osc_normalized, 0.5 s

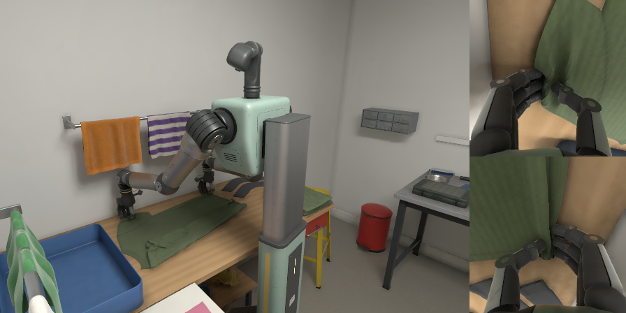R 566 -269 796, 3 0 -100, 100 -1 3, 10, tips 0 -12 141, 23 16 145, 0 16 145, -23 16 144. L 673 213 797, 4 0 -100, -100 0 -4, 15, tips 0 14 142, 23 -18 144, 0 -18 145, -23 -18 145. Base. Camera -576 908 1550, 59 -75 -30, -79 -62 1

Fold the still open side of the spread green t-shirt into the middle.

[-0.023, -0.001, 0.001, 0.003, -0.016, 0.000, 0.90, 0.000, 0.076, -0.022, 0.000, -0.047, -0.012, 0.000, -0.044, -0.010, 0.000, -0.038, -0.009, -0.027, -0.001, -0.002, -0.002, -0.010, 0.001, 0.62, 0.000, -0.025, 0.001, 0.000, 0.011, 0.002, 0.000, 0.015, -0.001, 0.000, 0.020, -0.002, 0.000, 0.000, 0.000]
